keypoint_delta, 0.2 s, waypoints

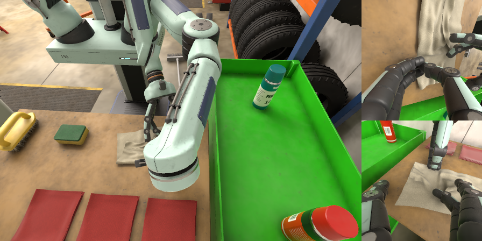R -44 515 351, 29 57 -77, -93 -1 -35, 134, tips 0 -92 176, 15 91 178, -15 39 178. L -47 526 241, -10 90 42, -19 -43 88, 0, tips 0 4 174, 15 -2 177, -15 -3 176. Camera 1345, -2 80 60, 100 2 0

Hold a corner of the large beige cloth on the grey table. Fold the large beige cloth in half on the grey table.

R499502506504500501495501499t500500500i500500500m500500500 L500503500501500500501500500t500478486i500519490m500517491
